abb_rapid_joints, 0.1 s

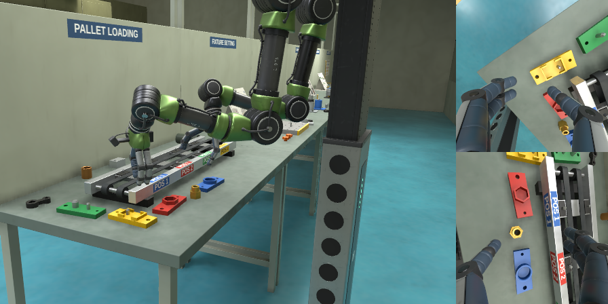R joints -42 4 104 24 -111 41, 393 116 167, 35 30 -89, 93 1 37, 102, tips 0 -60 146, 12 59 147, -12 59 147. L joints 45 -2 110 39 -97 110, 397 441 167, 0 0 -100, 83 -56 0, 49, tips 0 34 146, 12 -33 147, -12 -33 147. Torso joints 836. Base. Camera -302 1321 525, 41 -88 -24, -90 -43 3
T_ROB_R: MoveAbsJ [-42.2,3.8,103.6,24.3,-111.2,40.6], vmax, fine, tool0;
T_ROB_R: g_MoveTo 102.0;
T_ROB_R: Set_thumb [0.0,-60.2,145.8];
T_ROB_R: Set_index [11.5,58.9,146.8];
T_ROB_R: Set_middle [-11.5,58.9,146.8];
T_ROB_L: MoveAbsJ [45.2,-1.8,109.9,39.5,-96.8,109.8], vmax, fine, tool0;
T_ROB_L: g_MoveTo 49.3;
T_ROB_L: Set_thumb [0.0,33.8,145.7];
T_ROB_L: Set_index [11.5,-32.6,146.8];
T_ROB_L: Set_middle [-11.5,-32.6,146.8];
Set_torso [835.6];
Set_base [0.0,0.0,0.0];

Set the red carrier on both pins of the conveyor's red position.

T_ROB_R: MoveAbsJ [-42.1,3.6,103.8,24.3,-111.2,40.5], vmax, fine, tool0;
T_ROB_R: g_MoveTo 102.3;
T_ROB_R: Set_thumb [0.0,-60.4,145.7];
T_ROB_R: Set_index [11.5,59.3,146.8];
T_ROB_R: Set_middle [-11.5,59.3,146.8];
T_ROB_L: MoveAbsJ [45.1,-2.0,110.2,39.4,-96.8,109.9], vmax, fine, tool0;
T_ROB_L: g_MoveTo 49.8;
T_ROB_L: Set_thumb [0.0,34.1,145.8];
T_ROB_L: Set_index [11.5,-32.9,146.8];
T_ROB_L: Set_middle [-11.5,-32.9,146.8];
Set_base [11.4,47.1,1.5];
